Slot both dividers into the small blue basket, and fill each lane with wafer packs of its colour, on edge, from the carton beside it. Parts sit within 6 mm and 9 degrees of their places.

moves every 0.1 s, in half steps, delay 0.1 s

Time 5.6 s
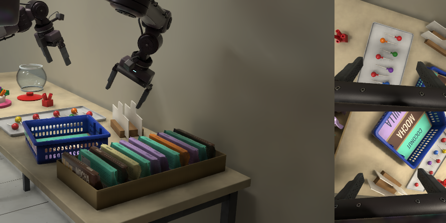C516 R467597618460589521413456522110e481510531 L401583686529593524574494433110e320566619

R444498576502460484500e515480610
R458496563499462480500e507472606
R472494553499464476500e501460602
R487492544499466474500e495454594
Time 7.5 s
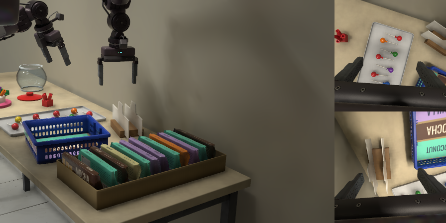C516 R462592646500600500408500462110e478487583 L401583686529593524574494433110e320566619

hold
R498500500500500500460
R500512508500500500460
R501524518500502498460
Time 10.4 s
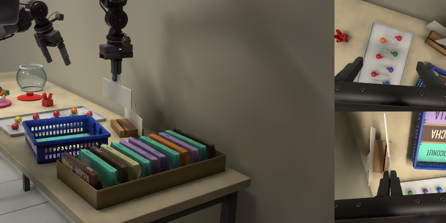C516 R459590650501600501420501440002e476485587 L400583686529593524574494433110e320566619

R477500451498456500500e509484478
R477500451500456500500e507484480
R475500451500454500500e507484480
R475498451500454500500
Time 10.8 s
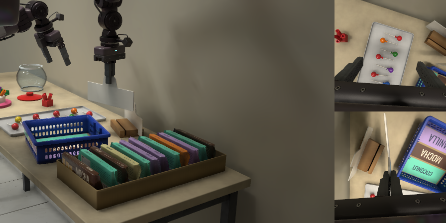C516 R455591639500600500445500416002e478481581 L401583686529593524574494433110e320566619

R477500451500456500500
R477500453500456500500
R477500451500456500500e513512468
R477498451500456500500e517528460
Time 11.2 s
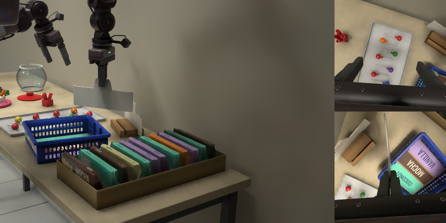C516 R450591629500600500477500403002e480479576 L401583686529593524574494433110e320566619

R477500451500454500500e513520466
R477500453500454500500e507506476
R475500453500456500500e505502478
R475500455500458500500e507514474
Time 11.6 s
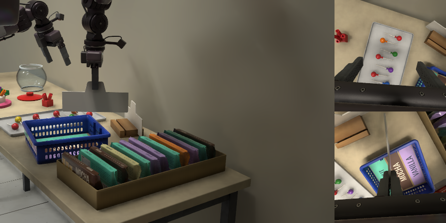C516 R445591618500600500512500401002e483482568 L401583686529593524574494433110e320566619

R479500457500460500500e507520472
R485500466500470500500
R491498478500480500500
R494498490
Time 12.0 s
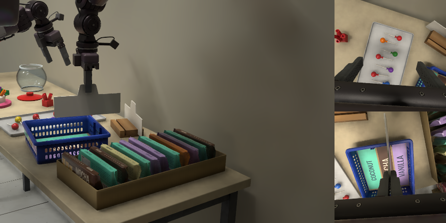C516 R441591610500600501540501409002e484485562 L401583686529593524574494433110e320567619

hold
hold
hold
hold
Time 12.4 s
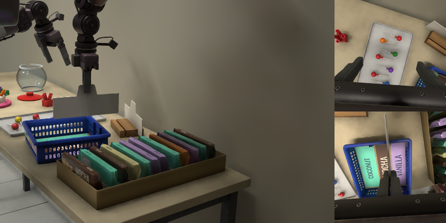C516 R440591608500600500544501410002e484485562 L401583686529593524574494433110e320567619

R476506489
R455518477
R437530468500498498500
R433538466
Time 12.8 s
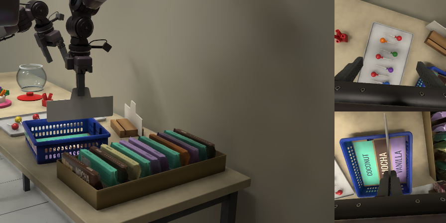C516 R434594605500600500544500410002e484487564 L401583686529593524574494433110e320567619

R455540477500500500500
R480536489
R496528498e502530494
R500524498e500532488
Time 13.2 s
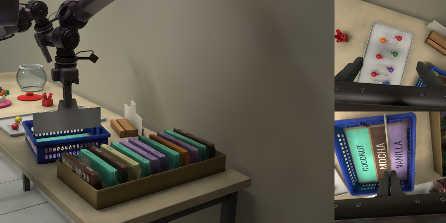C516 R426603601500600500544500410002e482495571 L400583687529593524574494433110e320567619

R500532498
R498544500
R496552500
R498554500e494548488
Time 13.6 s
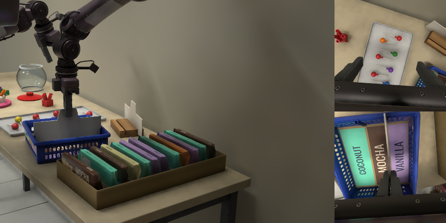C516 R426611601500600500544500410002e482502570 L401583686529593524574494433110e320567619

R498542500e494542486
R498526498
R500512498
hold
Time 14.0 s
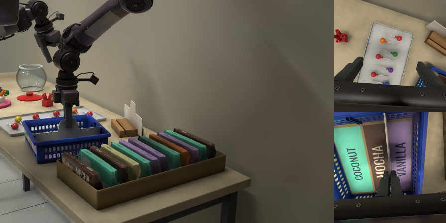C516 R427620601500600500544500410002e481509569 L401583686529593524574494433110e320566619

hold
R496498500500500500522
hold
R498498498
hold
